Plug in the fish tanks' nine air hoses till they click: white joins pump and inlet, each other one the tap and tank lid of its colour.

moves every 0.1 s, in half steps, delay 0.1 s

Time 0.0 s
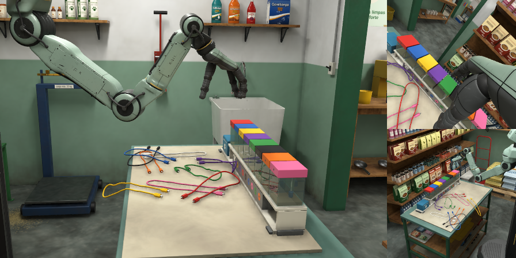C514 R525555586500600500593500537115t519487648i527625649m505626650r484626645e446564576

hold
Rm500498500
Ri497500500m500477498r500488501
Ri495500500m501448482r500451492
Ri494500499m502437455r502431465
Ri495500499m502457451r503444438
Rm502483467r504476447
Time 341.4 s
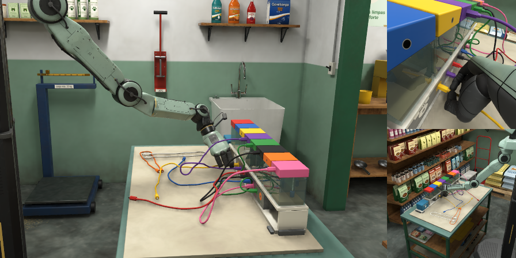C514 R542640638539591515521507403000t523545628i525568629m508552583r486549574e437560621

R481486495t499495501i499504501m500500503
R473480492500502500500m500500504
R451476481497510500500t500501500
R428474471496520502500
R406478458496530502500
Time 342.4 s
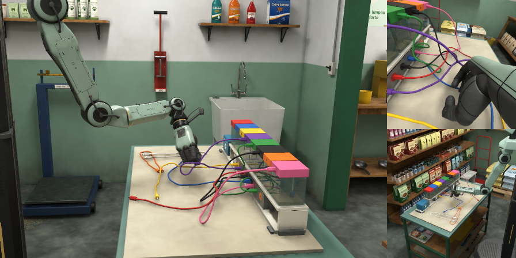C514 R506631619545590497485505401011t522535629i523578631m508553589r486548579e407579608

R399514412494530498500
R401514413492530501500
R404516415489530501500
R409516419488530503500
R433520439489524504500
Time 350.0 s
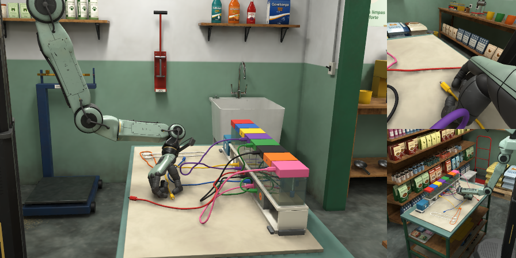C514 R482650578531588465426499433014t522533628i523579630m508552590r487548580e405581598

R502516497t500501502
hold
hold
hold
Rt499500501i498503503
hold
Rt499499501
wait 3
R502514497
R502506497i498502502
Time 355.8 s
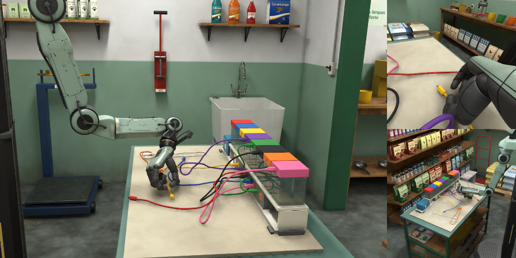C514 R480643581532588466428500431004t522539628i524572630m508552590r487548580e401582598

Rt500500501i499503501
R501500498r501500500
R505504494500502500500m501500500
R507510491500504500500
R507518491500504500500
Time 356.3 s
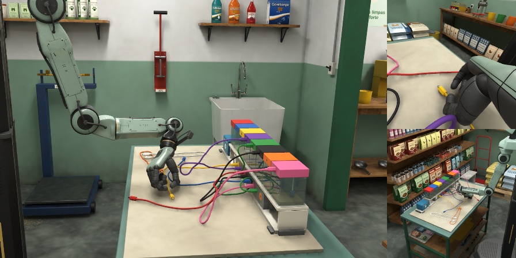C514 R481644580532588466427500432005t522539629i524574631m508552589r487548580e401582598

R509526492500504500500
R505528497
R501526498
R500516500
Ri500499500
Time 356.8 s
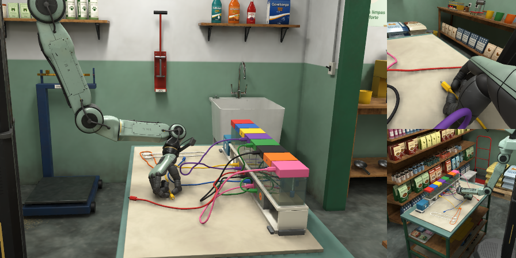C514 R483650579531588465425500433004t523540628i524574630m508552589r487548580e405581598

R498510499
Rt500501500i500498499
Rt500506498i501494498m500500497r500501497
R497508500t501515493i502486493m500499496r500500496
R497506500t502524488i504479488m500500496
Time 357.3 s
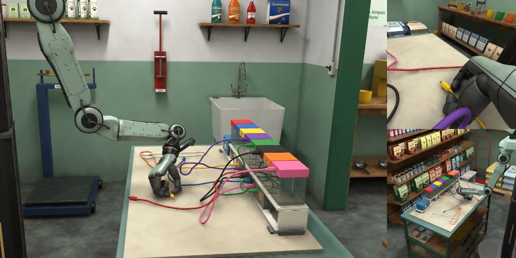C514 R483650579532588465426500433001t523542627i524570629m508552588r487549578e405581598

R498502499t503524487i505480487m500500496r500500497
Rt503522488i504481488m500500496r500500497
Rt503522488i504480488m500500496r500500497
Rt503523487i504479487m500500496r500500497
Rt504523486i505478486m500500496r500501497
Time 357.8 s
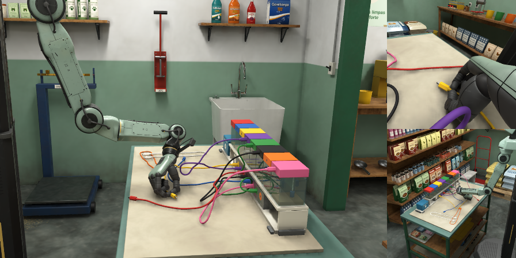C514 R483650579531588465425500433000t523548626i525566628m508552581r487548573e405581598

Rt504524485m500500497r500501497
Ri505477485m500501498r499501497
Rm500501498r499501498
Rm500502498r500501498
Rt504525484r500502499
hold
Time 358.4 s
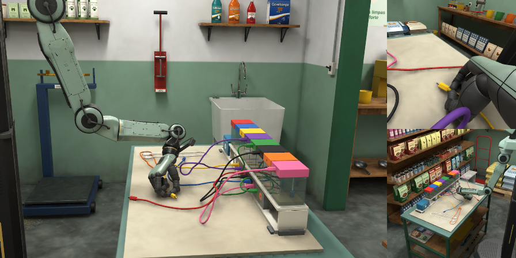C514 R482650579531588465425500433000t523548626i525566629m508554575r486551568e405581598

hold
R498496499i505477484
R498486499
R498470499t504524485i505477485
R500456500t503520488i504480488m500500499r500501499
R500454500t502517490i503483490m500501497r500501497
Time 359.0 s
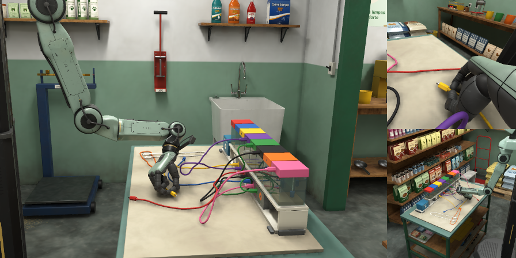C514 R482647579531588465426500433000t523548627i525566629m508554575r486552567e404582598

R500460500t502514493i503487493m500501498r500501498
R500478500t502513493i502488493m500500501r500499500
Rt501510495i502490495m500499504r500499503
Rm500498505r500498504
Rt501511494m500498504r500499504
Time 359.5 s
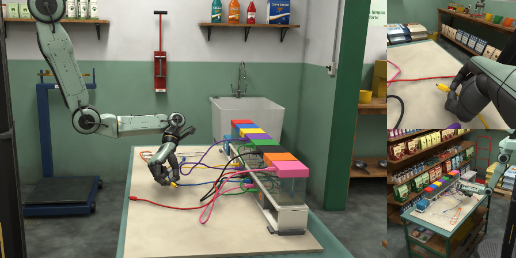C514 R482639579531588465425500433000t522547628i525566630m508555575r486552567e403582597

R502498501i502489494m500499504r500499503
R502490504500496497500t502512493r500499502
R500478513502490494500t502513493i503488493r500499502
R488464534505480491500i503487493
R473452556504470488500t501514492i501487492
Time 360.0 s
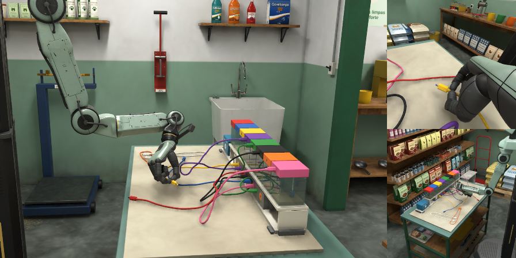C514 R483636580534588467428502431000t523547628i527566631m508553581r486550572e401582597

R466442575506458489500
R466436588507446495500t502515492i499486491
R481438597507442501500t504515492i503485491r500500499
R504442601505442504500t504516491
R540448594501446506500i503484490
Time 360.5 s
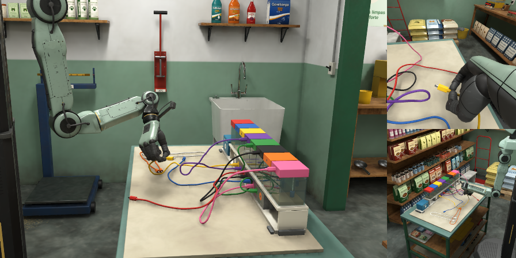C514 R476620602549587490463511408000t520548628i525566631m508553581r486550572e384585594

R574454580496456505500t504517490i503483489m500500499
R599466562492464501500
R613476544490470497500t504518489i503482488r500501499
R619482531489474494500
R622484523489476494500t505519489i504481488m500500499
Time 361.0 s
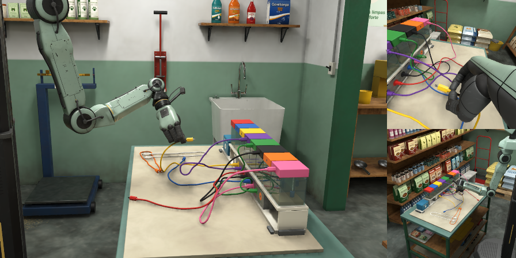C514 R497609623547588505502504400000t520548628i525566631m508553580r486550571e397583604

R623486519488476496500t505519488i504481487
R623488516490478497500t505520488i504480487
R608488512493482497500t505521487r500500499
R589490507495486496500i504480486
R559494503498492496500t505522486i504479485m500500499
